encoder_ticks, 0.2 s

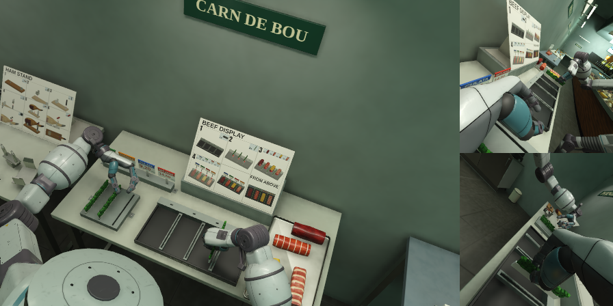R joints 46 32 -33 116 71 -80 -49, 581 -34 125, 22 12 -97, -10 99 10, 3, tips 21 43 153, 30 67 155, 6 67 154. L joints 58 53 -34 67 121 -101 -16, 618 400 168, -71 -51 -48, -64 75 15, 23, tips 21 -36 153, 30 -79 155, 5 -79 154. Torso joints 522. Base. Camera -109 -258 1492, 63 20 -75, 41 -90 11
2575,2409,1678,3365,2859,1136,1490,3,21,43,153,30,67,155,6,67,154,2713,2648,1656,2811,3426,900,1868,23,21,-36,153,30,-79,155,5,-79,154,522,0,0,2048

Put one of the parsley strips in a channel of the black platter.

2570,2414,1668,3348,2849,1131,1490,0,22,53,150,30,60,151,6,64,153,2705,2662,1666,2846,3387,920,1784,23,21,-36,153,30,-80,155,5,-79,154,523,0,0,2048
